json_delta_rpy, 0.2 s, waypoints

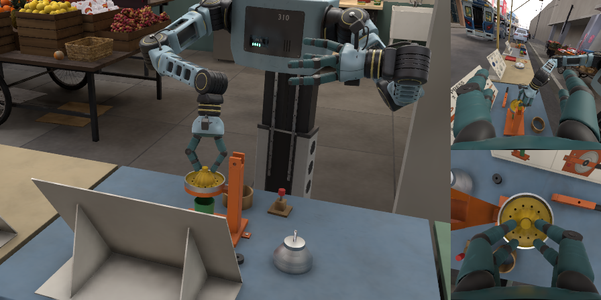R 535 7 177, 32 13 -94, 39 -92 0, 26, tips 19 -22 131, 19 21 131, -19 20 131, -19 -20 131. L 546 245 494, 10 -99 -7, -97 -12 19, 112, tips 19 66 131, 19 -66 131, -19 -66 131, -19 66 131. Base. Camera 1520 564 719, -82 -42 -40, -47 88 3

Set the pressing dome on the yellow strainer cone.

{"right": {"position": {"x": 0.1, "y": -0.6, "z": 19.7}, "grip": 0.23, "thumb": {"thumb_x": 0.0, "thumb_y": 0.3, "thumb_z": 0.0}, "index": {"index_x": 0.0, "index_y": -0.2, "index_z": -0.2}, "middle": {"middle_x": 0.0, "middle_y": 0.8, "middle_z": 0.0}, "ring": {"ring_x": 0.0, "ring_y": -0.7, "ring_z": 0.0}}, "left": {"position": {"x": 0.0, "y": -0.1, "z": 0.0}, "rotation": {"roll": 0.1, "pitch": -0.1, "yaw": 0.0}}}
